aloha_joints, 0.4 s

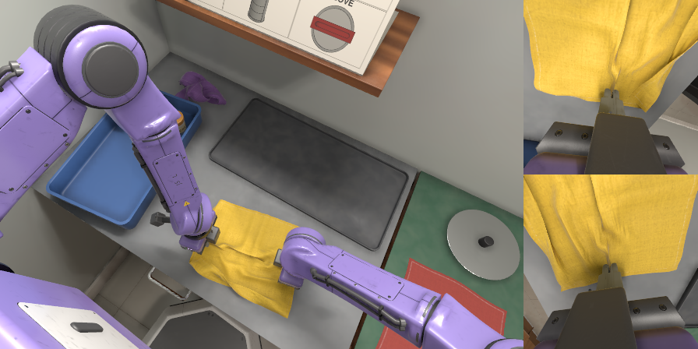R joints 81 29 58 105 -92 -68 -1, 383 -94 13, 1 0 -100, 97 24 1, 2. L joints 111 -4 18 118 -107 -19 52, 327 129 13, 0 0 -100, -97 -25 0, 2. Torso joints 833. Base. Camera 219 -79 798, 40 22 -89, 55 -84 4
[1.939, -0.078, 0.315, 2.057, -1.867, -0.331, 0.914, 0.02, 1.408, 0.511, 1.007, 1.839, -1.609, -1.179, -0.016, 0.02, 0.833, 0.000, 0.000, 0.000]

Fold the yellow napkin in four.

[1.934, -0.069, 0.310, 2.058, -1.879, -0.334, 0.916, 0.00, 1.404, 0.503, 1.005, 1.833, -1.610, -1.176, -0.012, 0.00, 0.832, 0.000, 0.000, 0.000]
